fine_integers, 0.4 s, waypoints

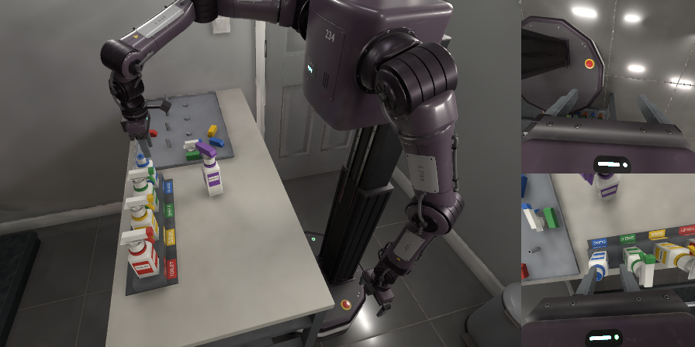R 596 -172 1069, 1 0 -100, 8 100 0, 42. L -59 280 568, -1 0 -100, 0 100 0, 110. Base. Camera 453 595 1625, -20 -70 -69, -96 28 0
59631,-17205,106894,1306,31291,-48,4166,-5884,28017,56830,-7,-31286,45,11000,0,0,0

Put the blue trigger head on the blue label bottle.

53314,-28543,101458,803,31342,-8,4166,-5873,28033,56835,-8,-31288,55,11000,-4,4,2
